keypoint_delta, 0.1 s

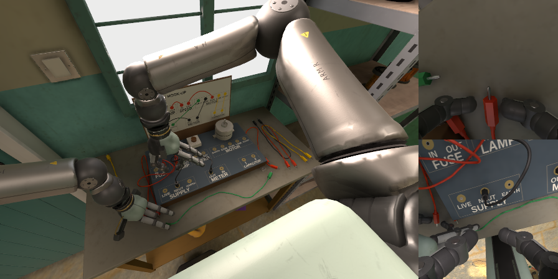R -125 484 291, 7 98 -17, 98 -4 21, 22, tips 0 -20 145, 23 103 129, 0 19 147, -23 103 129. L -236 657 180, 14 99 -2, -98 14 15, 22, tips 0 21 128, 23 -103 129, 0 -19 131, -23 -103 129. Base. Head -24 49. Camera 660, 0 76 65, 100 0 0

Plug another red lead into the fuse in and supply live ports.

R500500500505500501496500499t500500500i500500500m500500500r500500500 L500501500495500501504499499t500501500i500500500m500500500r500500500
